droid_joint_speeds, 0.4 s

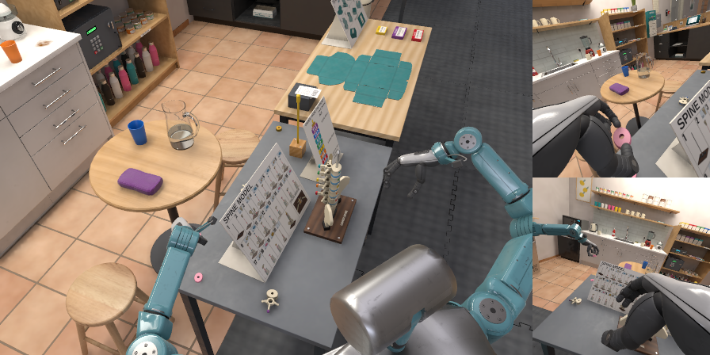R joints 109 71 -69 90 126 -80 -2, 491 -309 1119, -21 43 -88, 81 58 9, 53, tips 15 12 125, 24 81 125, 6 81 125. L joints 95 49 -73 87 61 -64 73, 683 263 983, 18 -40 -90, -91 -41 0, 20, tips 17 -22 107, 17 -70 108, 6 -44 63. Torso joints 220. Base. Camera -106 329 1988, 66 -25 -71, -39 -92 -4

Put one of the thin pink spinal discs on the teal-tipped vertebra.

[-0.01, 0.00, 0.00, 0.00, 0.00, 0.01, 0.00, 0.44, 0.000, 0.000, 0.000, 0.000, 0.000, 0.000, 0.000, 0.000, 0.000, 0.36, -0.12, 0.06, -0.33, 0.22, -0.28, -0.22, 0.95, 0.000, 0.000, 0.000, 0.000, 0.000, 0.000, 0.000, 0.000, 0.000, 0.002, 0.000, 0.000, 0.000]
